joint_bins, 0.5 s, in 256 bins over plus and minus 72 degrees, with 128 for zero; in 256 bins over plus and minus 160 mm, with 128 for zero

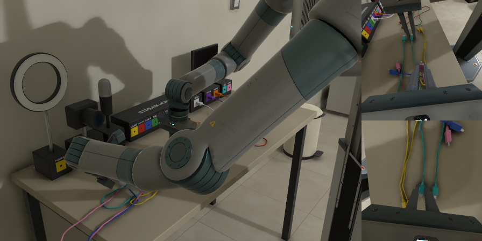R joints 19 43 -56 112 39 -84 9, 419 -239 776, 3 4 -100, 72 -69 0, 18. L joints 43 9 -61 56 86 -81 -97, 521 -59 807, -45 -54 -72, -77 63 1, 15. Torso joints 875. Base. Camera 397 848 1425, 1 -91 -41, -100 -1 0

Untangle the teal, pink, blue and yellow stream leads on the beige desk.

128 128 128 128 128 129 128 66 128 128 128 128 128 128 128 24 128 128 128 128
